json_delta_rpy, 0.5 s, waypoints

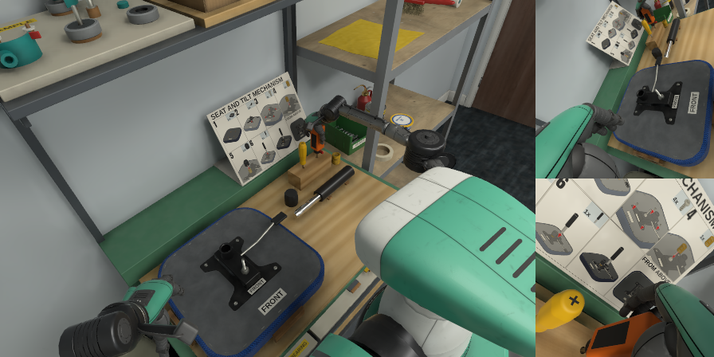R 687 -477 191, -1 -16 -99, 99 -11 1, 55, tips 15 11 124, 22 81 125, 4 81 125, -13 82 121, -28 99 105. L 343 338 418, 1 0 -100, -70 71 -1, 96, tips 15 12 123, 21 -106 124, 4 -106 125, -13 -107 122, -28 -104 102. Base. Camera -8 368 1027, 55 -46 -69, -69 -72 -8

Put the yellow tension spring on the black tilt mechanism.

{"right": {"position": {"x": 0.3, "y": -0.1, "z": 22.2}, "grip": 0.73, "thumb": {"thumb_x": 0.0, "thumb_y": -6.7, "thumb_z": 0.1}, "index": {"index_x": -0.5, "index_y": 8.2, "index_z": 0.2}, "middle": {"middle_x": 0.0, "middle_y": 8.2, "middle_z": 0.0}, "ring": {"ring_x": 1.0, "ring_y": 8.2, "ring_z": 0.0}, "little": {"little_x": 0.7, "little_y": 2.1, "little_z": -1.3}}, "left": {"position": {"x": 0.6, "y": 0.7, "z": 0.1}}, "base": {"forward": -0.1, "left": -0.1, "turn_left": 0.0}}
